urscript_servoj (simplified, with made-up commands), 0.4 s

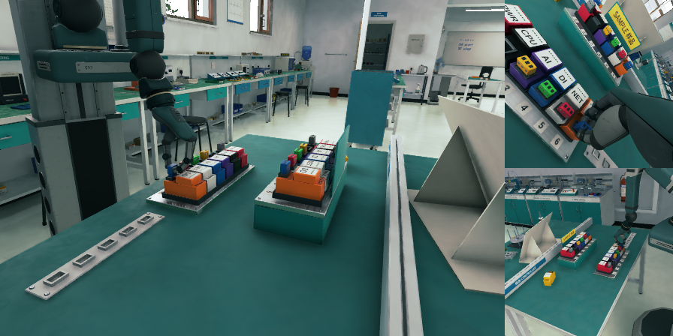R joints -5 43 135 -25 -22, 442 35 869, -11 -24 -96, 90 38 -20, 10, tips 15 34 123, 22 59 125, 4 59 125. Torso joints 743. Base. Camera 1078 -354 1128, -65 68 -34, 71 70 3
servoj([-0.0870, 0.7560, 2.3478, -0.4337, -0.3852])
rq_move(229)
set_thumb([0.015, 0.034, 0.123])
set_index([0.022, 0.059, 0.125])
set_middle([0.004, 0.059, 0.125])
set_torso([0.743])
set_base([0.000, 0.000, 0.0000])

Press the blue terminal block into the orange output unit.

servoj([-0.0857, 0.8256, 2.3505, -0.5561, -0.3872])
rq_move(254)
set_thumb([0.017, 0.050, 0.119])
set_index([0.021, 0.048, 0.121])
set_middle([0.005, 0.053, 0.123])
set_base([0.000, 0.000, 0.0003])
